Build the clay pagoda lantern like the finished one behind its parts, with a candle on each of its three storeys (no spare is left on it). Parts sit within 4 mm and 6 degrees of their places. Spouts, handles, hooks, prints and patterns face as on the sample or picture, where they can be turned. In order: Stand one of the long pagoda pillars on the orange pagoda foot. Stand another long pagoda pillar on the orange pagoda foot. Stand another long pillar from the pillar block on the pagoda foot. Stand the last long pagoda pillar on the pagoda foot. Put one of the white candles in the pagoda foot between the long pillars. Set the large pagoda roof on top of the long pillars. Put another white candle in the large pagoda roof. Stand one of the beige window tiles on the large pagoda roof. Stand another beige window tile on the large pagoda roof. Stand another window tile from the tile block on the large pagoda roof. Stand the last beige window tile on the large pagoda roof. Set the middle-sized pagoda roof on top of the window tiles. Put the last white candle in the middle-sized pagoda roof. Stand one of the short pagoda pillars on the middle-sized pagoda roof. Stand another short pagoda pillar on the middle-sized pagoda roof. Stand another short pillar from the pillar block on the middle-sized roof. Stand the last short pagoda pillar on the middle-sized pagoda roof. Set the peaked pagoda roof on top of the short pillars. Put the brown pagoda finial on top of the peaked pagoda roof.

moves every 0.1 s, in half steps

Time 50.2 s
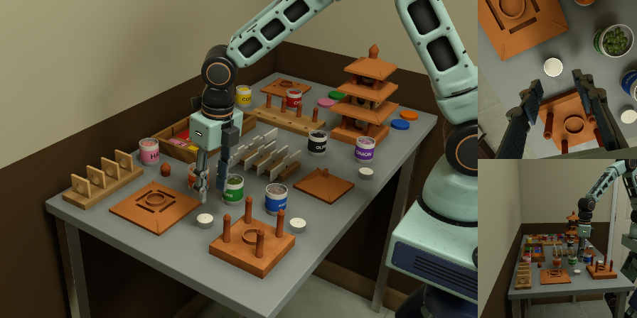C530 R491660495496600504566500575050e565536480

R480548505489478488500
R490536503493488492500
R496524500
R500510500501498502500
hold
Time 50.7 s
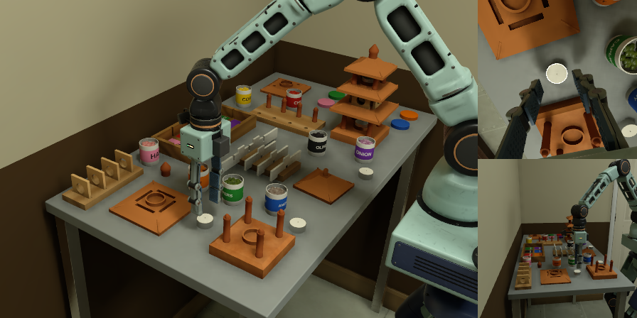C530 R489668495500600500560500580050e556543485

hold
hold
R498510501
R497522502
R497532502
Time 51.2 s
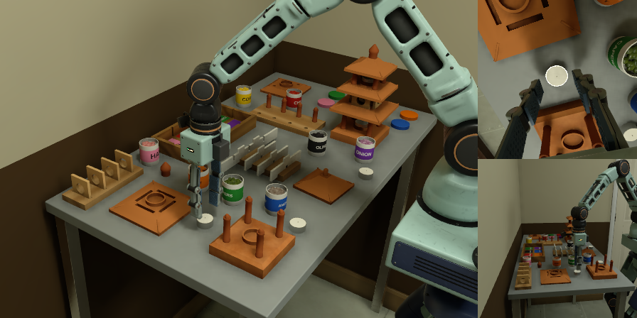C530 R489670495500600500560500580050e555544486

R498534501
R500528500
R499518498
R499510498
R500506500500500500485
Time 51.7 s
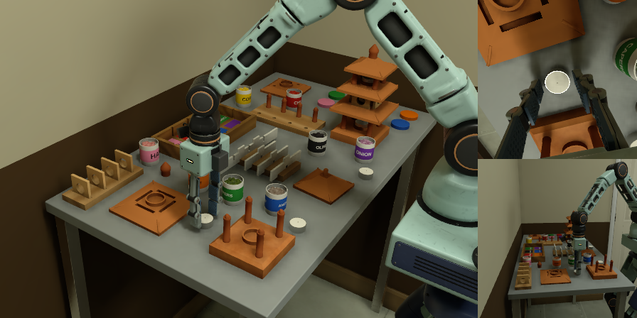C530 R488676495500600500560500580050e552547486

R500504500
hold
R500502500
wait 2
R500488500
R502468499
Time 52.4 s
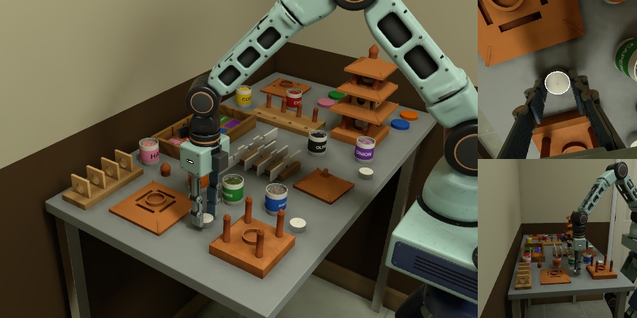C530 R488676495500600500560500580037e552547486

R504440495
R513418490
R526406481
R539408468
R555424455
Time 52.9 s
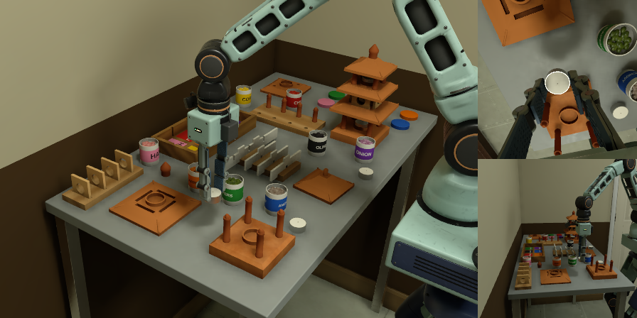C530 R494655491499600500560500580037e566536481

R566444446
R573468442
R570496446
R556534456
R539562468
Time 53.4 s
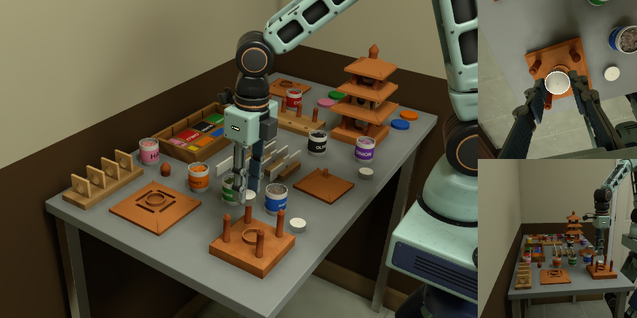C530 R511650477499600500560500580037e582527474

R521572481
R509566492
R503546498
R500528500500498500500
R500512500
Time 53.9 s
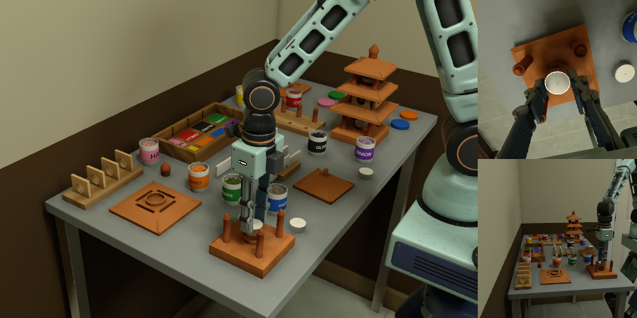C530 R514664474500600500560500580037e574531475

R500504500500500500500
hold
hold
R501502502
R502506503
R502510503
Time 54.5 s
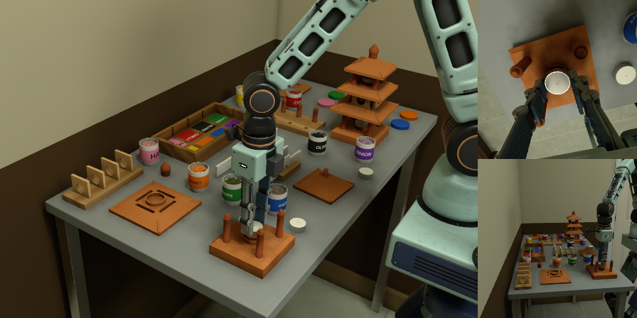C530 R515666475500600500559500581037e573531475

R499510503
R498510501
R500510500
R500510500
R500510500
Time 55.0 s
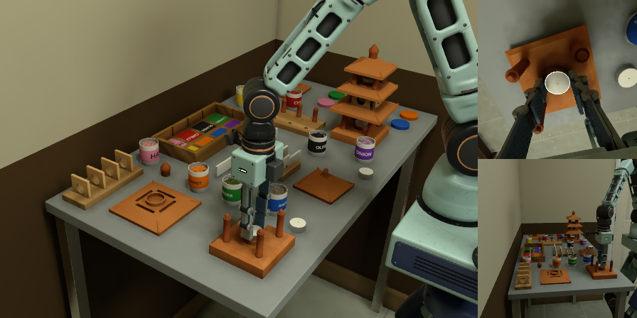C530 R514668475500600500559500581037e571532476

R500508500
hold
hold
R500502500500500500511
hold
hold
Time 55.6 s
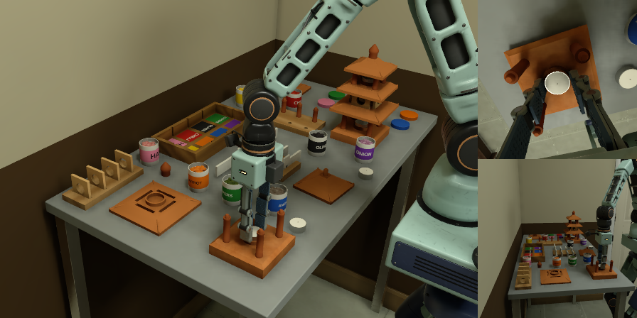C530 R514670475500600500559500581045e571532476

hold
hold
hold
R500484500
R500466500
R498438501
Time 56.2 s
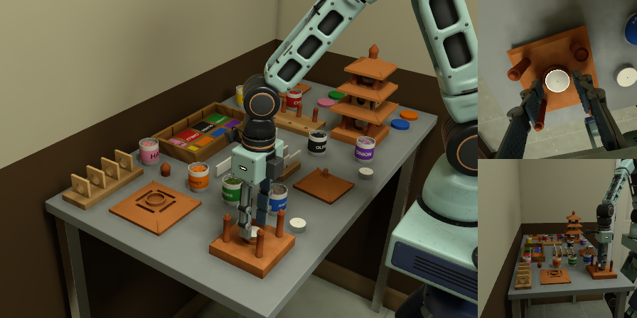C530 R514666475500600500559500581048e573531475

R491420505500500500513
R471422517
R447440533
R425468546
R412490555
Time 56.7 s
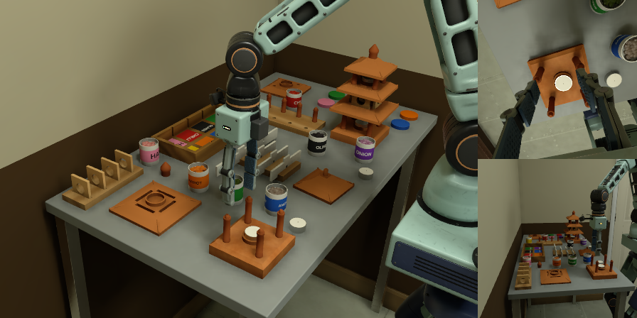C530 R504649481500600500559500581061e576530476

R407504558
R405508559500498500500
R405510559
R404510562
R406512561
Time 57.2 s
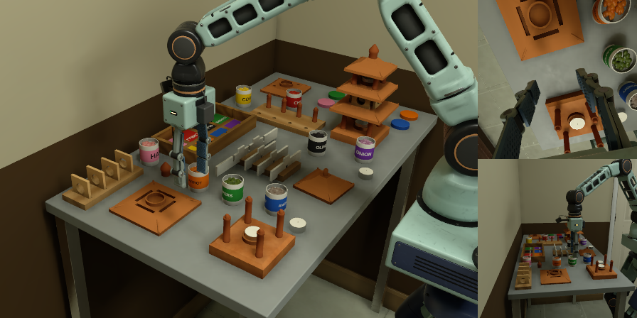C530 R481650496501600500558500581061e556544485

R410514556501498502500
R420528549
R435544540
R462556522
R484560509
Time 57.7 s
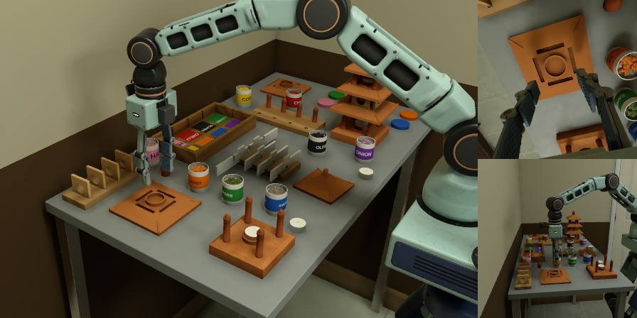C530 R460659510502600500558499582061e540563491

R496546500
R500530500
R500514500
hold
hold
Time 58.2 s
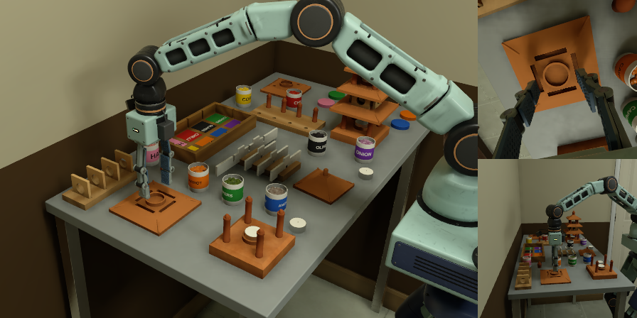C530 R459667510501600500558500582061e539566492

R498514501501498502500
R497530502499496503500
R498532501
R498524501
R499516498
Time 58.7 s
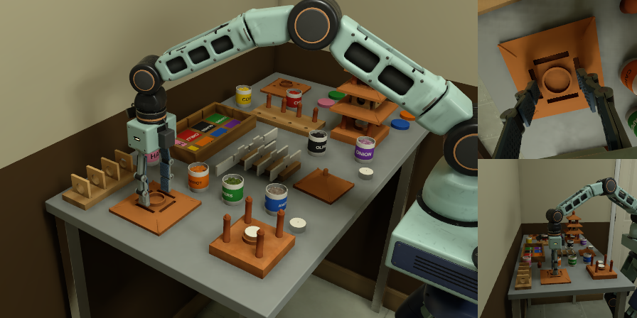C530 R459673510499600500556501583061e538568492

R500508500500500500479
R500504500
hold
hold
hold
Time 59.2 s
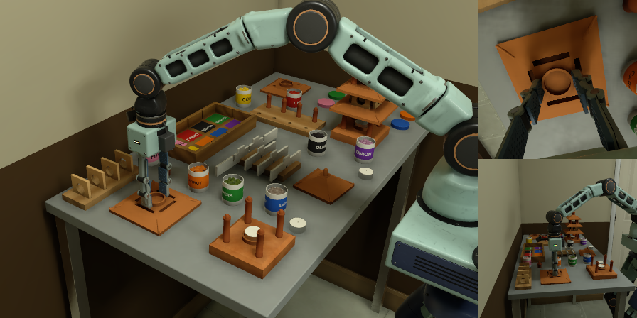C530 R459674510500600500556501583047e537569493

hold
hold
R500486500500500500490
R502466499
R505432497
R513404490
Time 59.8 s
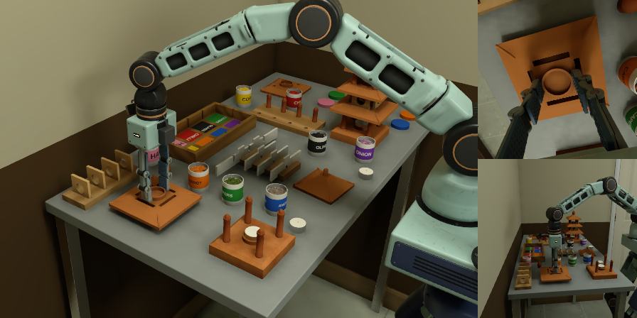C530 R459668510500600500556500583046e539565492

R528396481
R544404472
R561420462
R576436452
R586456446
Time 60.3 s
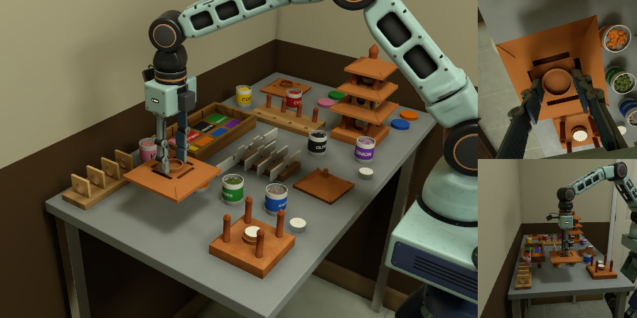C530 R473645501499600500556501583046e554545486

R592470443
R593482444501500497500
R593486444
R588488445
R581494449
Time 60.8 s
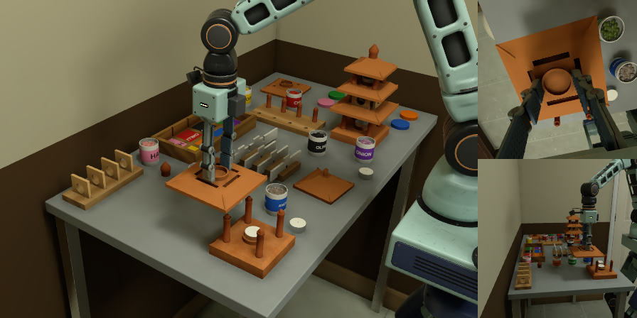C530 R497641486499600501556500583046e575530477

R565512460
R543524475
R521528488
R506520494
R502508499
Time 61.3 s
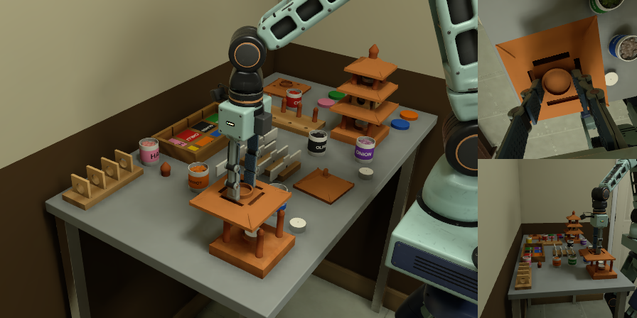C530 R508646479500600500556500583046e580528475

R500500500
hold
hold
R509496495
R521498488
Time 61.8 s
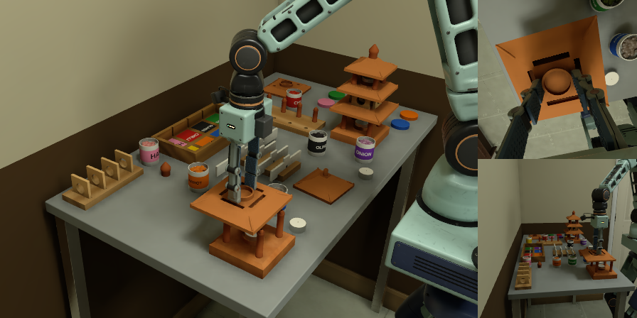C530 R509648479500600500556500583046e580528475

R528498481498500501500
R530500480
R523502487
R514504492
hold
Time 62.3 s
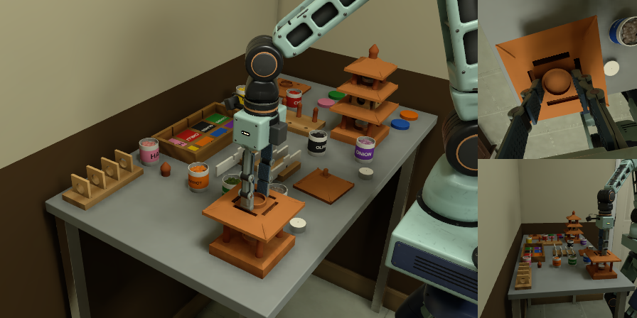C530 R514649475499600499556501583046e585526473

hold
hold
R500496500
R500496500498498501500
R500498500
R502500499
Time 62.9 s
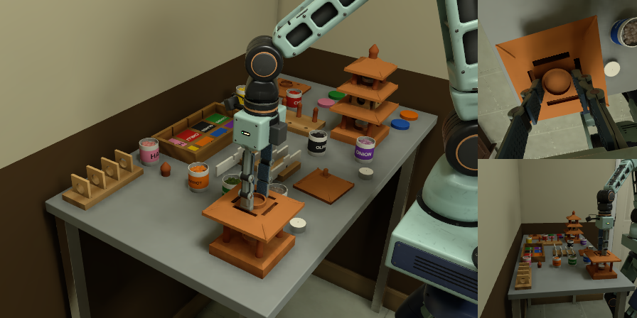C530 R514650475499600498556502583046e585526473

R502504499
R502506499
R500506500
R500504500
R500504500
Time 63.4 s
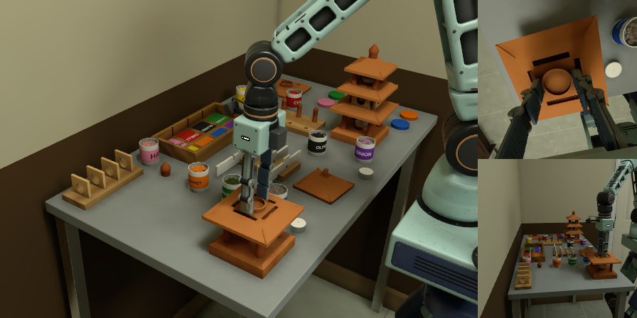C530 R514652475499600499556501583046e583527474

hold
hold
hold
R500496500500500500500
hold
hold
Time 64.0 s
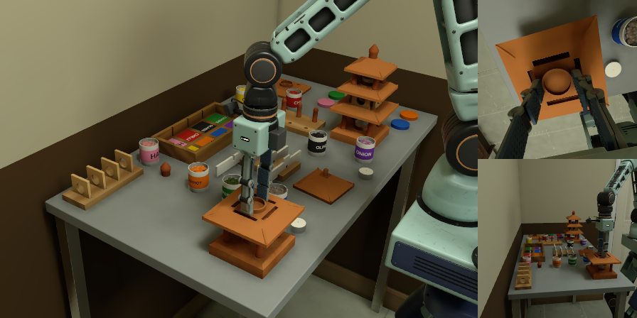C530 R514652475500600499556501583046e583527473

hold
R500500500500500500513
R500502500
R500504500498500501500
hold
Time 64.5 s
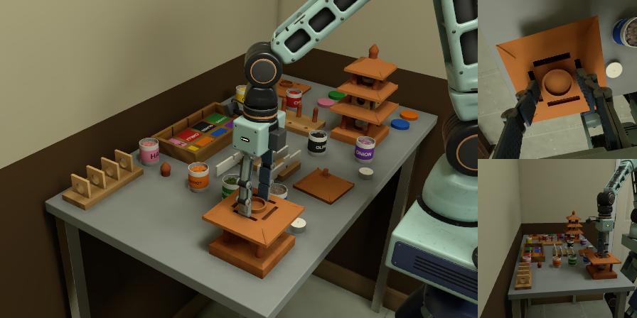C530 R514652475499600499556501583060e583527474

hold
hold
R503486501
R504472507
R510462529
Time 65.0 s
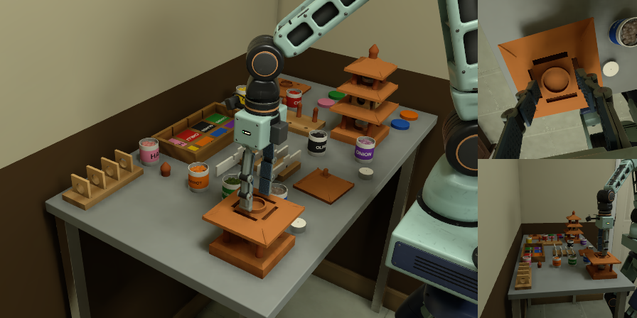C530 R515649476499600499556502583060e585526473

R516462556500500500491
R524474581
R529492594
R534506598499502498500
R536512602
